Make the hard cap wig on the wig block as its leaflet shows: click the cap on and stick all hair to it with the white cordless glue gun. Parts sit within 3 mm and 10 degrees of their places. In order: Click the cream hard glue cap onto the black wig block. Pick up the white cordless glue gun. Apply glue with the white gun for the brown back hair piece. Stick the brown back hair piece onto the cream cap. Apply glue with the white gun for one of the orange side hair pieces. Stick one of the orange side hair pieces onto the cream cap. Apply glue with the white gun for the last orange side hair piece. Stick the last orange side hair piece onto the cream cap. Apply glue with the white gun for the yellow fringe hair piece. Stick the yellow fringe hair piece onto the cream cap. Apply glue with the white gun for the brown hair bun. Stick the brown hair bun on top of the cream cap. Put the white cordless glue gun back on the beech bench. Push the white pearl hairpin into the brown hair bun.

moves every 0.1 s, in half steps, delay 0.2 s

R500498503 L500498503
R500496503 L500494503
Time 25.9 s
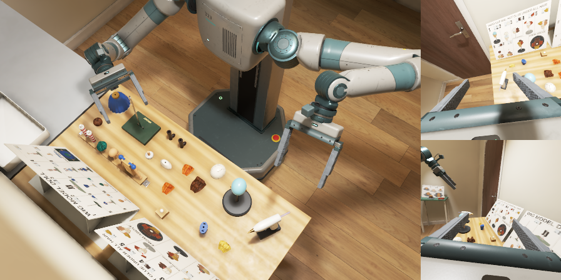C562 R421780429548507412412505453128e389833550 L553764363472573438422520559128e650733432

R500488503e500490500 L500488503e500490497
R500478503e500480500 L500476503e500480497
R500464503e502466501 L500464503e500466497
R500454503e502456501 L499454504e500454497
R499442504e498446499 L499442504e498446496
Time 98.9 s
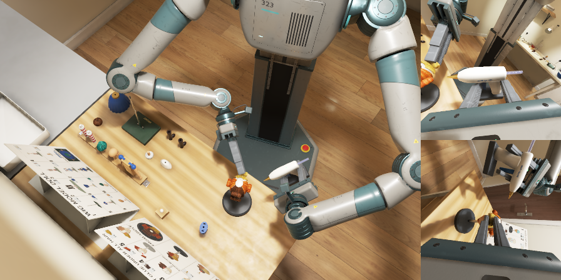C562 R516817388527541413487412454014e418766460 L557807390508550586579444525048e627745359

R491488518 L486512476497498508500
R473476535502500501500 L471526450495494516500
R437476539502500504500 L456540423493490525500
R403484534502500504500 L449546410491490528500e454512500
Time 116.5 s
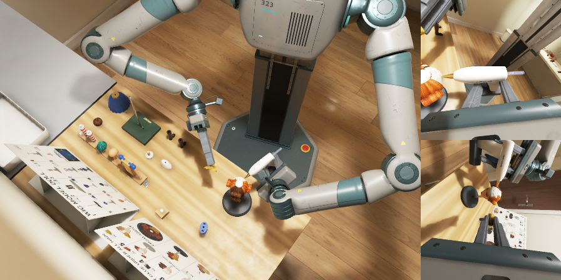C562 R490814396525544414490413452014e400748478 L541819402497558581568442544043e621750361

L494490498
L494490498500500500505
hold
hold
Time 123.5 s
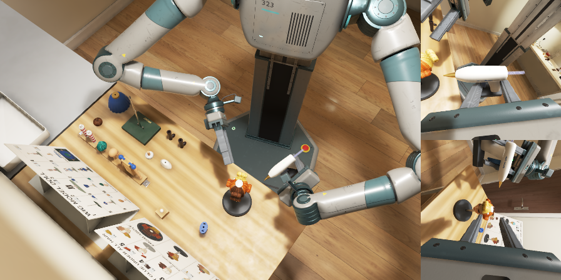C562 R502807393524539411485411457050e409757465 L556810396497558581568441544047e636743360

R352452502473484515500 L478494506504500495500
R352450514480480520500 L453488512507498491500
R354452526492478524500 L431484517509498485500
R353456536502478530500 L420482519511498483500
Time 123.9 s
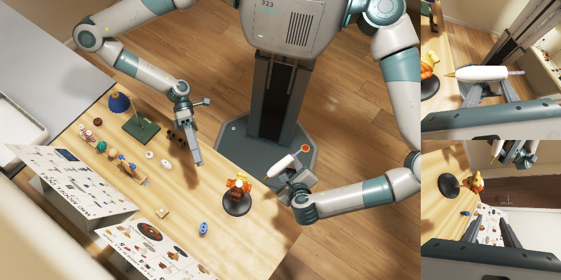C562 R477799391528523407493404474050e396740482 L554809396498557582567440543047e635743360

R354460544514482534500 L425482518509500485500
R357466554522486537500 L439488513509500489500
R359472565532490537500 L464500510505500494500
R364480574537494537500 L485514506
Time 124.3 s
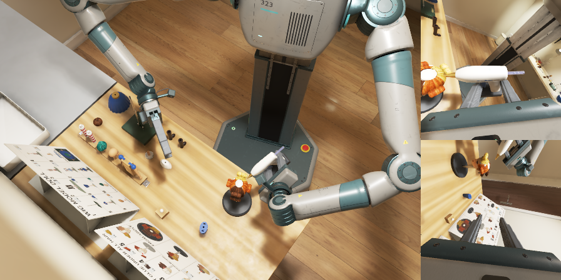C562 R452792396535530411513405473050e390719504 L541807398503552585561431540047e620745358

R389490571535498530500 L498516503
R421498560530500520500
R441506550526502515500
R447508545525504514500
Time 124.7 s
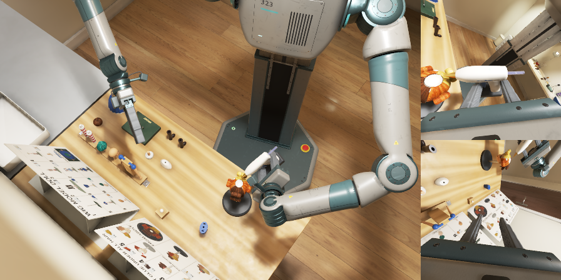C562 R430790407529553420532416456050e392703525 L537809399504550586559429539047e614747358

R445510548525504514500
R429526569535508514500
R410544593546514516500
R399564607553520516500
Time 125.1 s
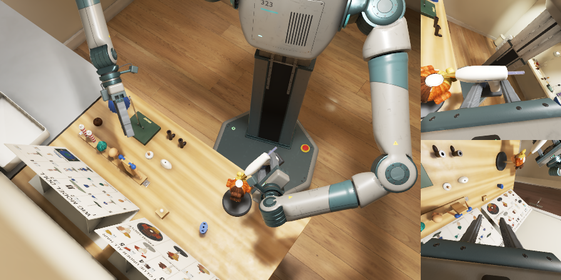C562 R422791414524564427537425446050e395699532 L537809399504550586559430539047e614747358

R397578613555524517500
R401590611553526516500
R407600610552528515500
R411604608549530515500
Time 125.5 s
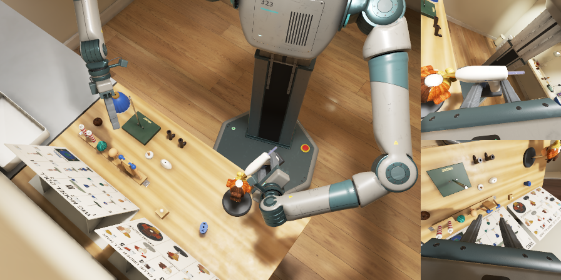C562 R403803432510586449536450421050e396696537 L537809399503551586559430539047e614747358

R415606609548530517500
R415602609544530522500
R417600607542528525500
R426594592536522523500
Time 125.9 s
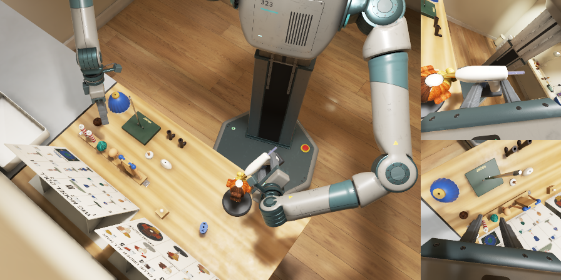C562 R388820450495597475524477406050e395698532 L537809399503551586559430539047e614747358

R438586571527516521500
R457576542
R476564522
R491540505503502502500
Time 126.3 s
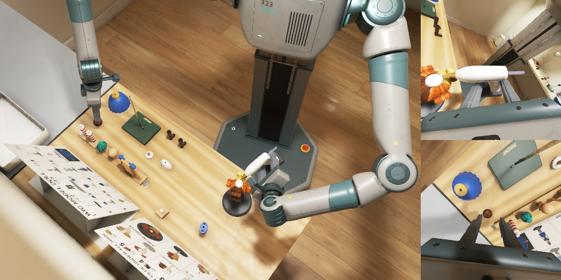C562 R375836465481598495514498401050e392704525 L537809399503551586559430539047e614747358

hold
R502504501
hold
hold
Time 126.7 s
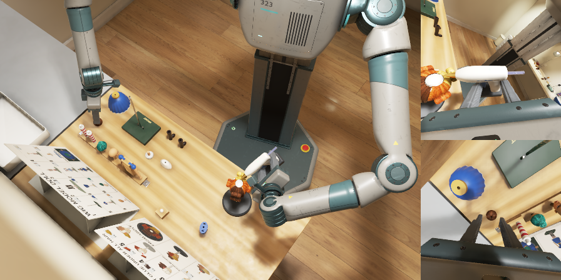C562 R372843466480598498513500401050e391709519 L537809399503551586559430539047e614747358

hold
hold
hold
R503496500
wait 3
R498516499 L502504501502496501500
R494532498 L502510501503492502496
R492546497 L502510501502492504500
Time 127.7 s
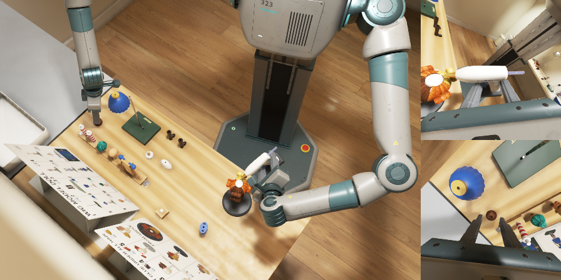C562 R372843466480598498513500401050e391709519 L537809399503550586559430539047e614747358

R491546498
R494538501 L499500502
R497526500 L498498503e491496498
R499512502 L498498503e490496497
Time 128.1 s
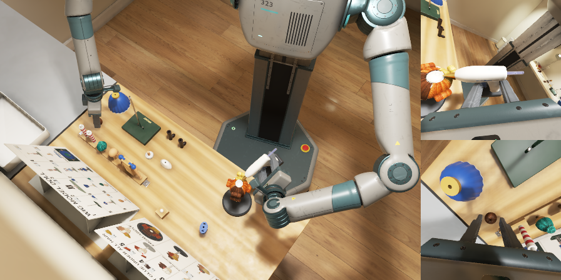C562 R371850465480598498513500401050e390713515 L537811399499550587559430540044e616749359

R500504500499500502482 L498498503e490496497
L497498500
L497496500
L498496499
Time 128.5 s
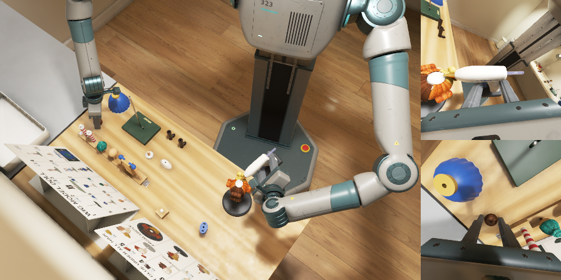C562 R370853465479598498513500401045e390716513 L536811399499550587559430540044e615748359

L498498499
R502496501500500500493 L498498496
R503496502500500500504
L501498496
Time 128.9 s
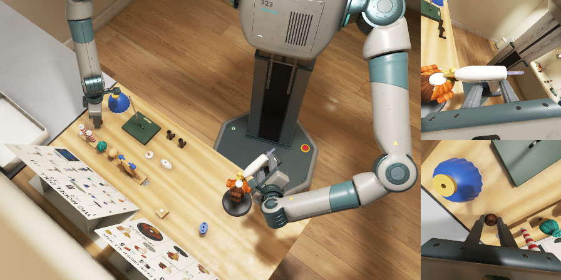C562 R370853465479598497513500401037e390716513 L536811399499550587559430540044e614748359

L502498497
R502498501 L504496495
L504496495
L506498495
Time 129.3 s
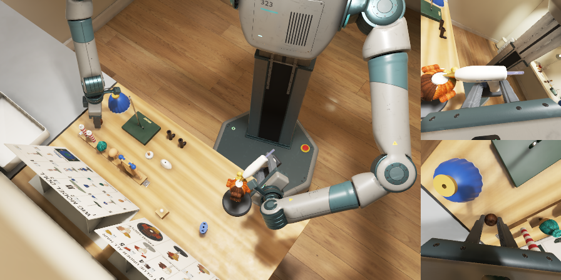C562 R370853465479598497513500401037e390716513 L535811398499550587559430540044e614748359

hold
L508498499
hold
L509498502
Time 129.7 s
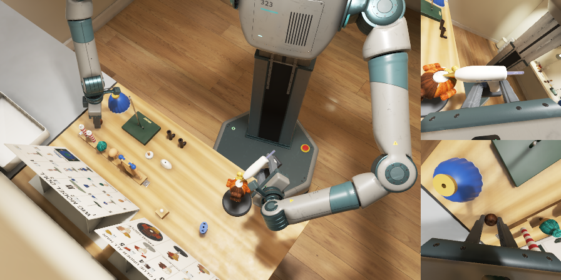C562 R370853465479598497513500401037e390716513 L536811397499550587559430540044e614748359

L509498502
L508498503
L508498503
L506498505
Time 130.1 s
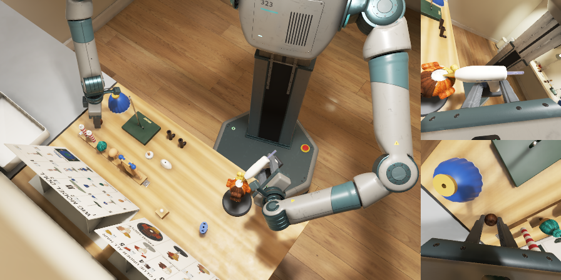C562 R370853465479598497513500401037e390716513 L537811397499550587559430540044e615748359

L505496506
L504496508
L502498507502500501504
L504498505
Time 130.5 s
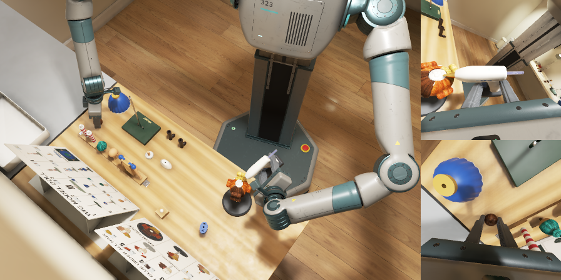C562 R370853465479598497513500401037e390716513 L537811398499550587559430540044e616748359

hold
L502496501500500500497
L502498501
hold
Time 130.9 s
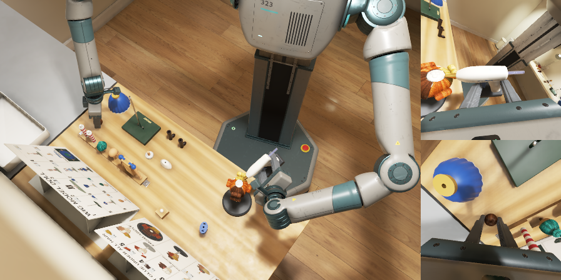C562 R370853465479598497513500401037e390716513 L537811399499549587559430540049e616748359

hold
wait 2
R504462501 L503478502
R507424498501500498500 L508460499
R522386484501500496500 L537460488
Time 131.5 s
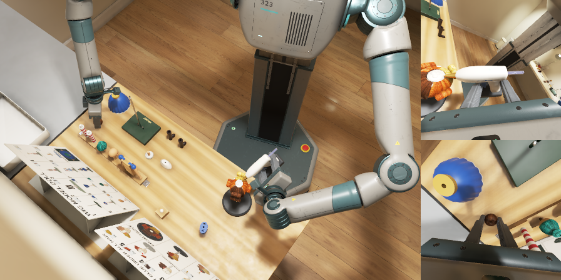C562 R370853465479598497513500401037e390716513 L537811399499549587559430540047e616748359

R547372468501500493500 L570474478
R573374445500500490500 L595486470
R592386430501500488500 L604490464
R604398418501498488500 L604492464e575476505
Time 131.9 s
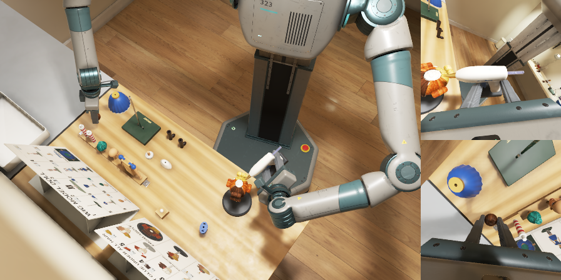C562 R373838463481598497512500401037e391708520 L542806397499549587559430540047e621745358

R607406414501498488500 L597494466e569474506
R613414413501496488500 L568494477
R616420413503496490500 L539496489
R623430413505494491500e484524419
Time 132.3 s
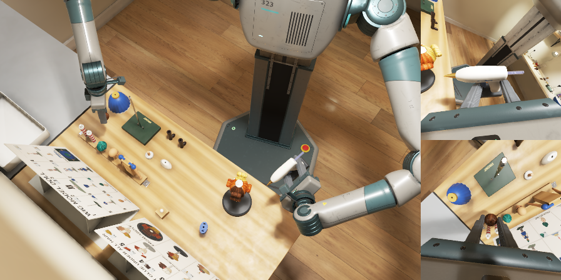C562 R387822452486599498513500401037e391705521 L557805392499549587559430540047e635741359

R629438413505492491500e484526399 L506498499
R633448413504490495500
R636454416504490498500
R638460417503490500500
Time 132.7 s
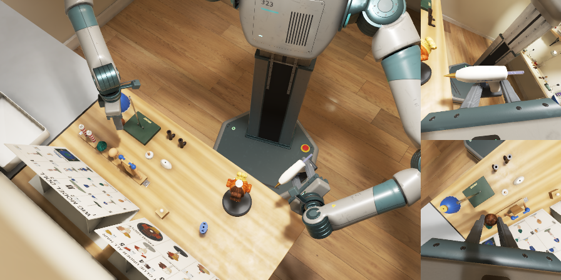C562 R409808435492600499516501401037e389708510 L563804390499549587559430540047e638740360

R638462417502490501500
R639462418500490503500
R638462417499490504500e531530326
R638462417498490506500e543522321
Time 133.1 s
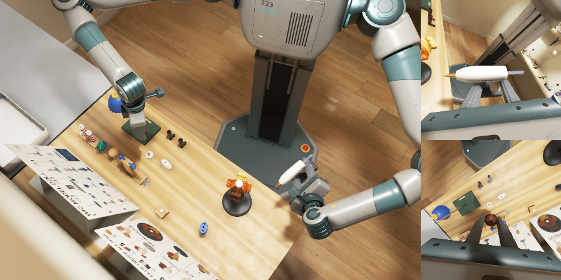C562 R432801421493600501522502402037e388714488 L564804390499549587559430540047e638740360

R638464417498490506500
R638466417498490506500
R639472418496492505500
R643480424496492505500
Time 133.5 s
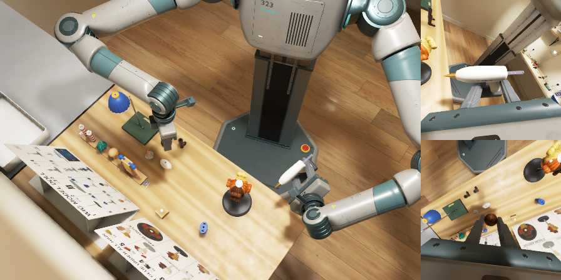C562 R455795407490599500527503404037e395719458 L564804390499549587559430540047e638740360

R646488426495492506500
R648496430495492506500 L500498503
R648506433495492506500
R646520436494494505500
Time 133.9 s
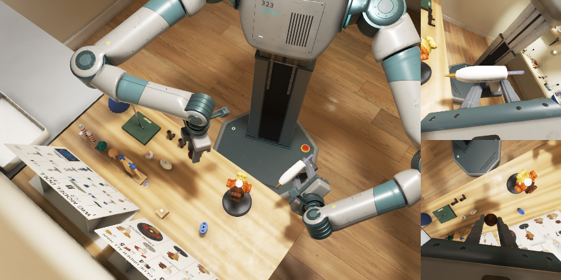C562 R476792395487599498531502405037e411722430 L564804389499549587559430540047e638740360

R638536440494494505500
R608558455494494505500
R572576470495494504500
R537576485
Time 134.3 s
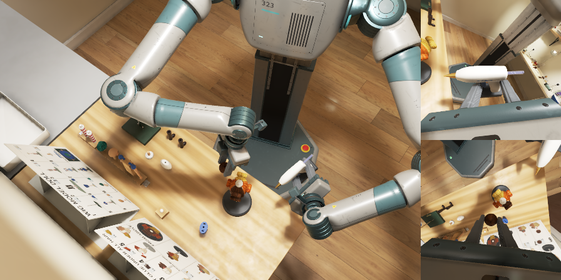C562 R503795382482598495535502406037e434727409 L564805389499549587559430540047e638740360

R514562495
R502538501
R498518503
hold
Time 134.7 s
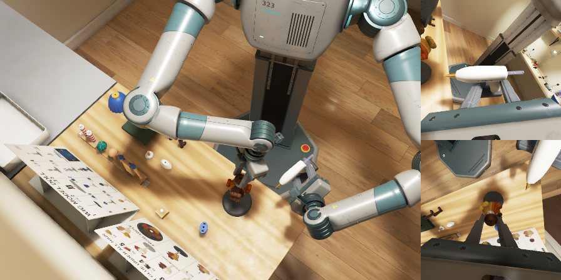C562 R513807378481598493537501407037e445734405 L564805389499549587559430540047e638740360

hold
hold
R500498503499500502500
hold
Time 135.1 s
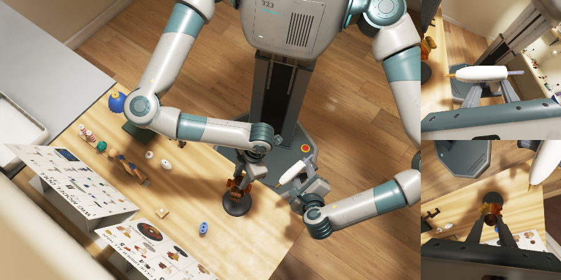C562 R513809378481598492538500407037e445736406 L564804390499549587559430540047e638740360

hold
hold
hold
R498498503
R495500504
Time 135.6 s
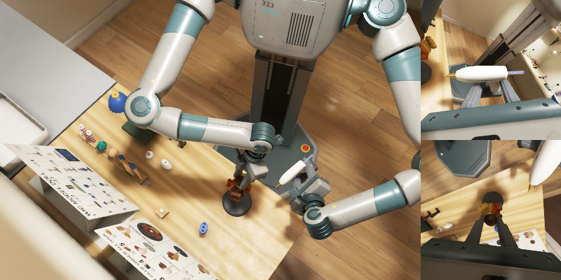C562 R513809378480598492538500407037e445736405 L564805389499549587559430540047e638740360

hold
R496500505
hold
hold
hold
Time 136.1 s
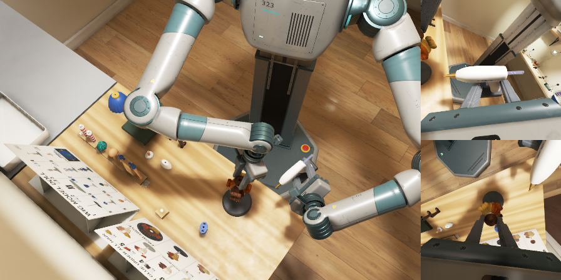C562 R513809378480598492538500407037e445736406 L564805389499549587559430540047e638740360

R498502503
R498506503
R498508503
R498506503
hold
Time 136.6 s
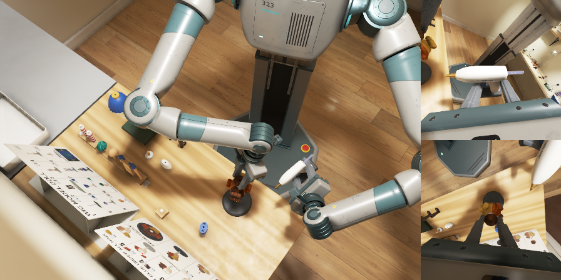C562 R512810378480598492538500407037e444736406 L564805389499549587559430540047e638740360

hold
R500500503
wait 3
R499502502
R499506502
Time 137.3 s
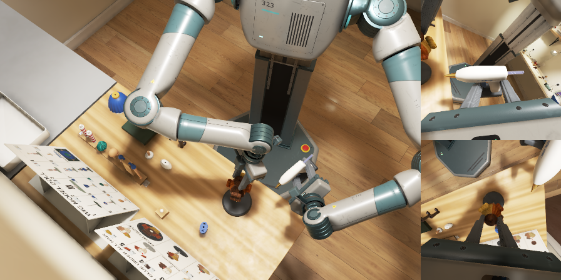C562 R512811378480598492538500407037e445737406 L564805389499549587559430540047e638740360

R498508503
R498506503
R498506503
R498506503501500498500
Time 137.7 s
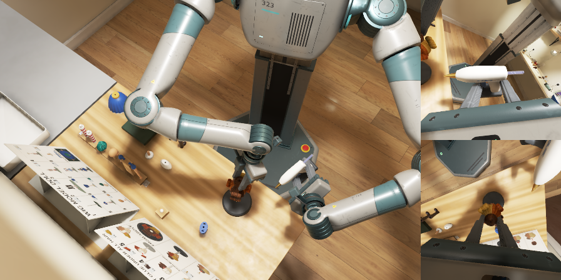C562 R512812378480598492538500407037e445737406 L564804390499549587559430540047e638740360

hold
hold
hold
hold
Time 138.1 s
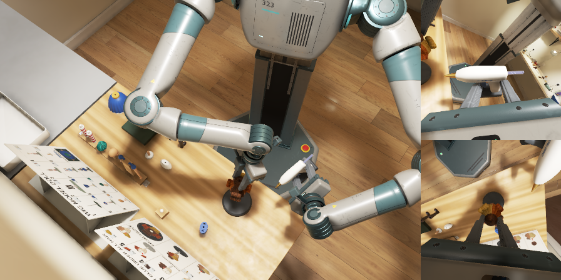C562 R512812378481598492538500407037e444737406 L564805390499549587559430540047e638740360

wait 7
R498504503
hold
R498502503
hold
R498500503
hold
hold
R499500502500500500513
hold
R499498502
hold
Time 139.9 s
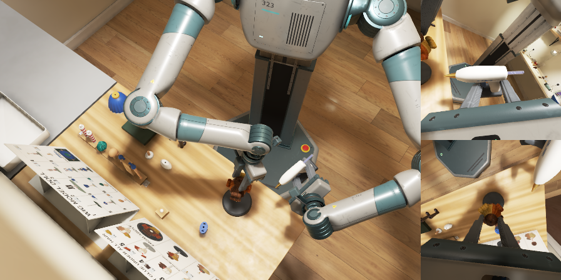C562 R512812378481598492538500407050e444737407 L564804389499549587559430540047e638740360

hold
hold
R502482504 L480514477495502509500
R504466505 L461532449488504519500
R506454505 L440548423482508529500
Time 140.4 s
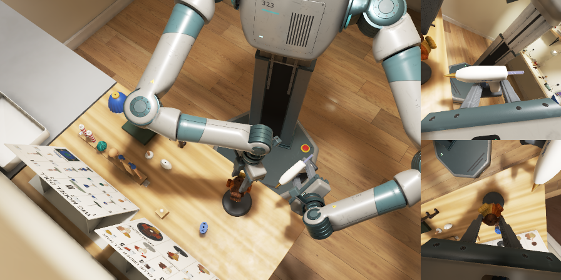C562 R512812378481598492538500407050e444737407 L564805389499549587560430540047e638740360

R501452506 L433558410479508534500
R472454501 L430562405478508538500
R432464496500498500500 L428564404478508538500
R390494488500496500500 L427566405478510538500
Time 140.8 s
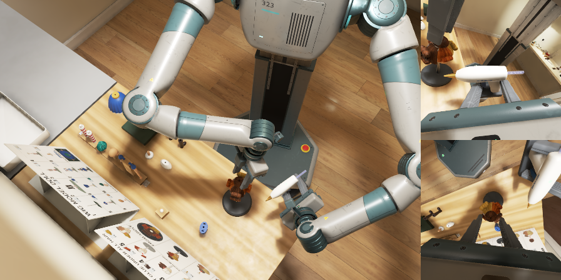C562 R513805378481598492538500407050e444734405 L554813376494557582572445543046e630743359

R361530486500494500486 L429570409478510538500
R348560484500494500500 L438578424481510538500
R347576482500494500500 L451584439483508535500
R351582480 L471578465486506525500
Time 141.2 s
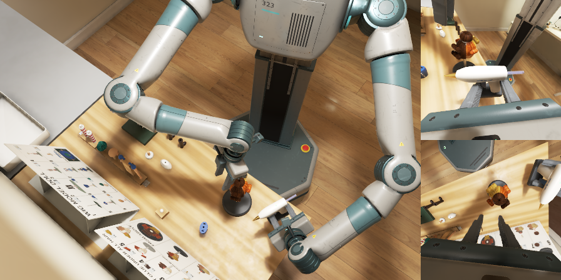C562 R495805376481598492540500408036e432729412 L543824360484563576584468544047e616748359

R354584483499494502500 L488564483
R355580481499494502500 L498538496
R357578482499494502500 L502518501
R369574482497494500500
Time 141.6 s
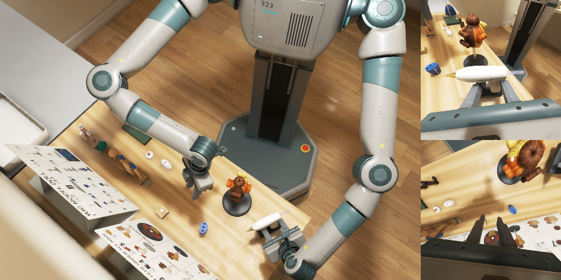C562 R473817372482598492542500409036e418731425 L538836353478565573588482543047e604753362

R388572484
R423566488
R455558493499498502500
R480536497
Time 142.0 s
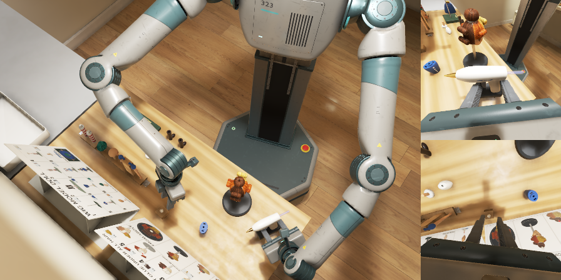C562 R448832368482598491545500411036e411733435 L538839353478566572589483543047e602754362

R494518501
hold
hold
hold
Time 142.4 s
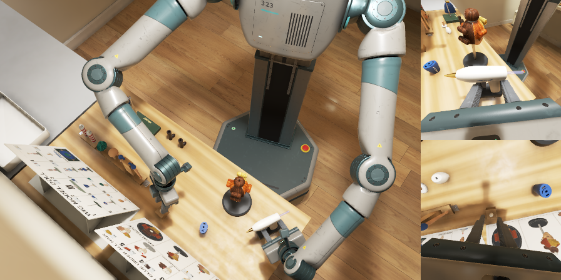C562 R444838368481598491546500411036e411737437 L538839353478566572589483543047e602754362

hold
hold
R504498501
R506496499
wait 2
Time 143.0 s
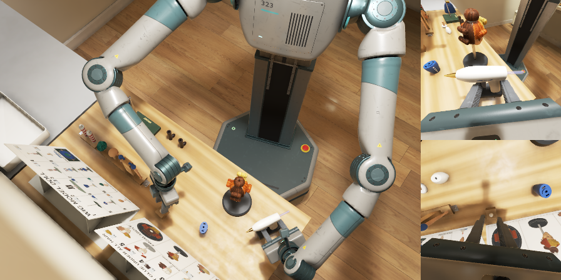C562 R444839368481598490546500411036e412737437 L538839353478566572589483543047e602754362

R502498501
Re503494492
hold
R502500501 L502500501
R497516500 L503510502502500501500
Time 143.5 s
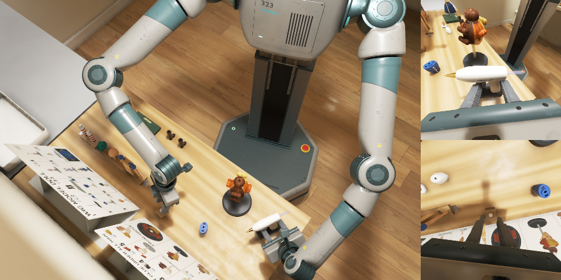C562 R445839367481598490546500411036e412736436 L538839353478566572589483543047e602754362

R493532499 L503518502503500502500
R490544500 L502520504
R491546498 L502516504503500502500
R493538499
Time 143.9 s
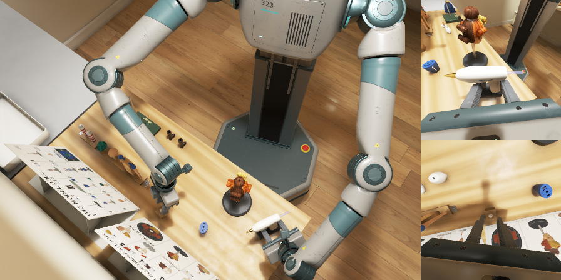C562 R444841367481598490546500411036e412737436 L538840353478565572589483543047e600755363

R496526499
R498512499 L502498504
hold
hold
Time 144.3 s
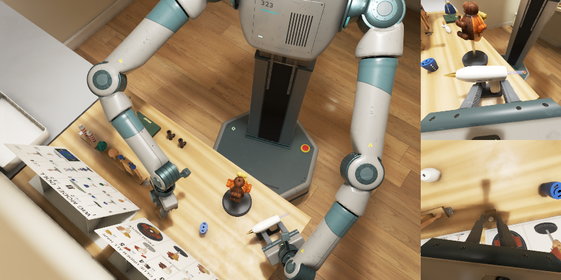C562 R443848367481598491546500411036e414741436 L538843353477564573589483543047e596757364

hold
R502498501500500500472 L502498504500500500527
hold
hold
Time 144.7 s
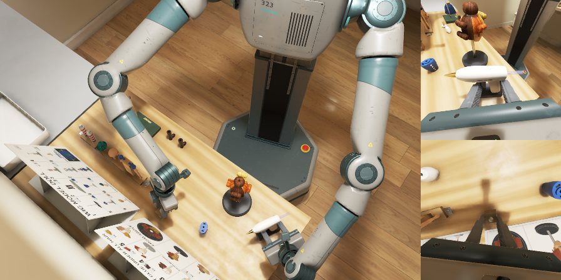C562 R443849366481598490546500411036e415741435 L538843353477564573589483543047e596757364

hold
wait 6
R500488503 L508480486
R500480503 L514462465
R500474503 L525442448
